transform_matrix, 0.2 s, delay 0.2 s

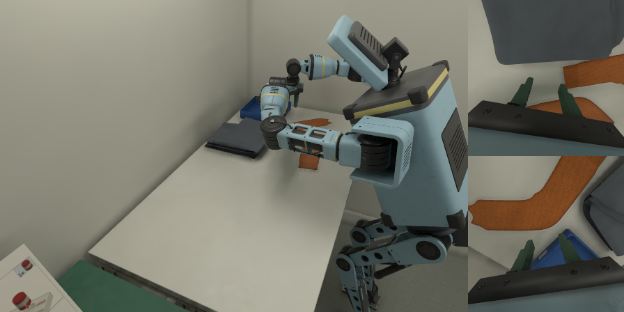R 635 -260 109, -2 0 -100, 39 92 -1, 49. L 560 10 117, 0 2 -100, -9 -100 -2, 51. Base. Camera -133 1147 839, 53 -64 -55, -78 -63 -2
right matrix: -0.921 0.388 -0.015 0.635 0.389 0.921 -0.001 -0.260 0.014 -0.007 -1.000 0.109; gripper: 0.049
left matrix: 0.996 -0.086 0.003 0.560 -0.086 -0.996 0.016 0.010 0.002 -0.016 -1.000 0.117; gripper: 0.051
base: 0.000 0.000 0.000

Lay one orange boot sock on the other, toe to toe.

right matrix: -0.922 0.388 -0.016 0.635 0.388 0.922 -0.002 -0.259 0.014 -0.007 -1.000 0.110
left matrix: 0.996 -0.085 0.005 0.560 -0.085 -0.996 0.015 0.011 0.004 -0.015 -1.000 0.117
base: -0.050 0.000 -0.177
